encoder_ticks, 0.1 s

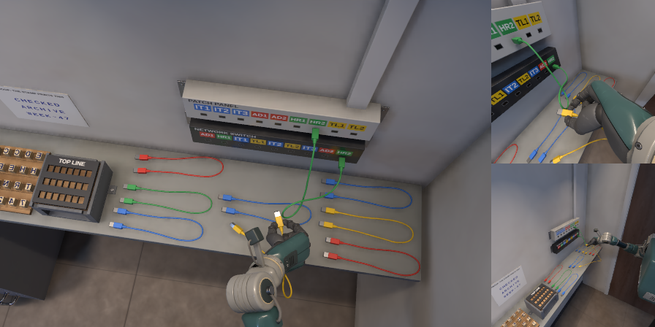R joints 3 50 -1 127 14 -83 112, 524 -338 1060, 65 25 -72, 32 -95 -4, 4, tips 15 30 124, 18 54 125, 7 45 63, -10 43 56, -22 42 51. Torso joints 790. Base. Camera 245 -295 2076, 38 5 -93, 14 -99 0
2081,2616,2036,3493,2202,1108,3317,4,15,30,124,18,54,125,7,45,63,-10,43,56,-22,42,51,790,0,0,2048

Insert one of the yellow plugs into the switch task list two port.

2232,2555,1939,3437,2120,976,3351,0,17,45,120,19,40,120,6,45,63,-10,43,56,-21,42,51,790,0,0,2048
